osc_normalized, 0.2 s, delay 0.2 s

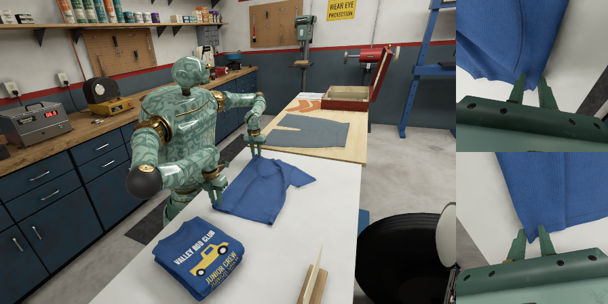R 350 -191 31, 7 0 -100, 100 -1 7, 24. L 352 237 30, 8 -1 -100, -100 0 -8, 24. Base. Camera 790 -806 631, -46 77 -45, 88 47 -8

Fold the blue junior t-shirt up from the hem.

[-0.009, -0.001, 0.030, 0.002, 0.037, -0.001, 0.43, -0.011, 0.002, 0.025, 0.004, 0.028, -0.001, 0.45, 0.000, 0.000, 0.000]
